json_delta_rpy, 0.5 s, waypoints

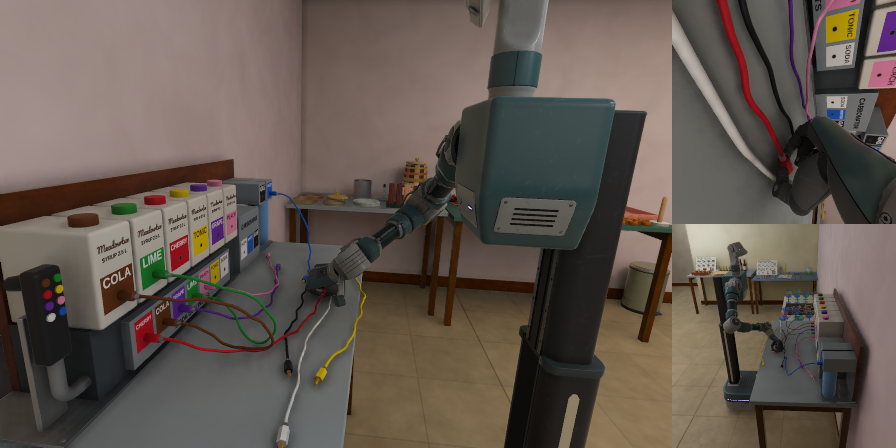R 402 -359 822, -7 -66 -75, 99 -11 0, 4, tips 16 32 107, 18 59 109, 6 43 68, -10 40 60, -21 40 54. Base. Camera 261 660 1290, 10 -97 -23, -99 -11 3

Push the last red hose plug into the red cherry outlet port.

{"arm": {"position": {"x": 13.6, "y": 10.4, "z": 58.7}, "rotation": {"roll": -3.3, "pitch": 0.9, "yaw": 5.2}, "grip": 0.00, "thumb": {"thumb_x": 1.8, "thumb_y": 10.6, "thumb_z": -5.4}, "index": {"index_x": 2.1, "index_y": -12.6, "index_z": -6.0}, "middle": {"middle_x": 0.0, "middle_y": 0.0, "middle_z": -4.8}, "ring": {"ring_x": 0.0, "ring_y": 1.2, "ring_z": -3.7}, "little": {"little_x": -0.4, "little_y": 1.0, "little_z": -3.3}}, "base": {"forward": 0.4, "left": 0.1, "turn_left": 0.0}}
